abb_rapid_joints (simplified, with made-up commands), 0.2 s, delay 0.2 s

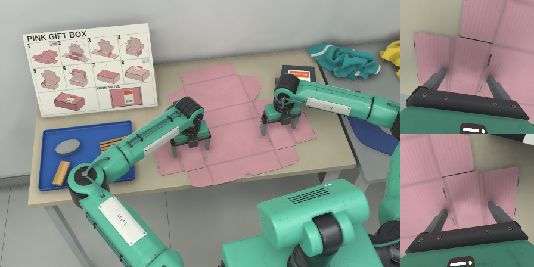R joints 90 38 -93 93 -90 87 -126, 630 -185 20, 0 0 -100, 3 -100 0, 100. L joints 90 32 -93 93 89 -87 63, 620 129 17, 0 0 -100, 4 -100 0, 101. Torso joints 468. Base. Camera -208 282 1286, 57 -13 -81, -24 -97 -1
T_ROB_R: MoveAbsJ [90.2,37.5,-92.8,92.9,-90.0,87.4,-126.1], v10, fine, tool0;
T_ROB_R: g_MoveTo 100.0;
T_ROB_L: MoveAbsJ [90.0,31.8,-92.9,93.2,89.4,-87.1,63.5], v10, fine, tool0;
T_ROB_L: g_MoveTo 101.0;
Set_torso [468.1];
Set_base [0.0,0.0,0.0];

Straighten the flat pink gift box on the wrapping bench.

T_ROB_R: MoveAbsJ [89.5,37.5,-93.0,92.7,-90.7,86.5,-126.2], v20, fine, tool0;
T_ROB_L: MoveAbsJ [89.3,31.7,-93.1,92.9,88.8,-86.5,63.4], v20, fine, tool0;
Set_base [0.2,0.1,0.0];
